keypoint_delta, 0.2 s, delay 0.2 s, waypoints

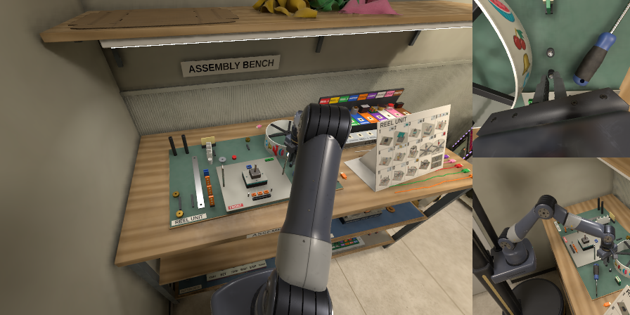R 262 639 633, 0 100 0, 49 0 -87, 13. Base. Camera 688, 0 70 72, 100 0 0

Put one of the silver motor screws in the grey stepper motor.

R500502500 B501500500
